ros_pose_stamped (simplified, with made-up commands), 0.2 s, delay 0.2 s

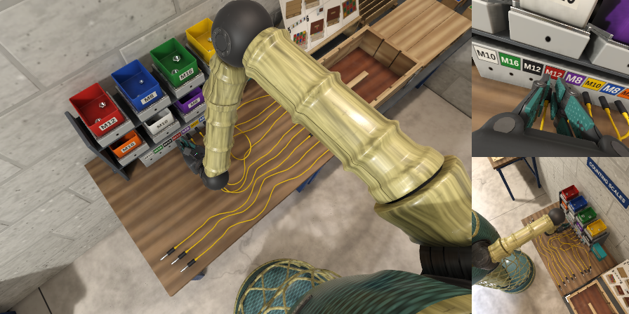R 779 -147 59, 91 -10 -41, -11 -99 -1, 12. Camera 306 33 984, 29 -28 -92, -72 -70 -2
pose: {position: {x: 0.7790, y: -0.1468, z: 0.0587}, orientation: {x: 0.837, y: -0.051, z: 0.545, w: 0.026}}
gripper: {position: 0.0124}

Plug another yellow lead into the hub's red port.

pose: {position: {x: 0.8023, y: -0.1492, z: 0.0587}, orientation: {x: 0.810, y: -0.048, z: 0.583, w: 0.026}}
gripper: {position: 0.0000}
